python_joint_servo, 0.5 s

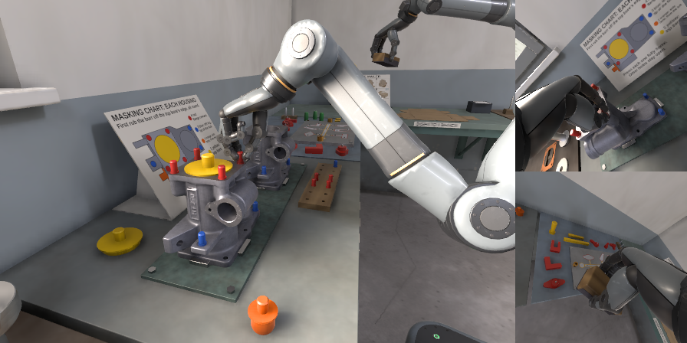R joints 30 106 -9 126 83 -79 62, 516 -363 380, 0 -1 -100, 94 -34 0, 42, tips 16 15 124, 26 73 125, 6 73 124, -15 73 121. L joints 13 28 14 118 15 -93 17, 545 433 204, 9 7 -99, -94 -31 -11, 1, tips 17 -39 122, 24 -55 124, 6 -56 124, -14 -43 56. Torso joints 652. Base. Camera 198 835 367, 57 -74 -36, -80 -61 -2
right.servo_j([0.521, 1.850, -0.155, 2.193, 1.442, -1.375, 1.083])
right.gripper.move(0.042)
right.move_thumb(0.016, 0.015, 0.124)
right.move_index(0.026, 0.073, 0.125)
right.move_middle(0.006, 0.073, 0.124)
right.move_ring(-0.015, 0.073, 0.121)
left.servo_j([0.223, 0.494, 0.237, 2.054, 0.266, -1.624, 0.299])
left.gripper.move(0.001)
left.move_thumb(0.017, -0.039, 0.122)
left.move_index(0.024, -0.055, 0.124)
left.move_middle(0.006, -0.056, 0.124)
left.move_ring(-0.014, -0.043, 0.056)
torso.move(0.652)
base.move(0.000, 0.000, 0.000)

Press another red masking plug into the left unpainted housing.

right.servo_j([0.506, 1.871, -0.143, 2.192, 1.458, -1.359, 1.081])
right.gripper.move(0.027)
right.move_thumb(0.019, 0.049, 0.115)
right.move_index(0.023, 0.054, 0.120)
right.move_middle(0.007, 0.063, 0.121)
right.move_ring(-0.013, 0.067, 0.119)
left.servo_j([0.255, 0.508, 0.242, 2.055, 0.287, -1.678, 0.302])
left.gripper.move(0.000)
left.move_thumb(0.020, -0.060, 0.114)
left.move_index(0.023, -0.043, 0.120)
left.move_middle(0.006, -0.044, 0.119)
left.move_ring(-0.013, -0.043, 0.056)
base.move(0.000, 0.000, -0.001)
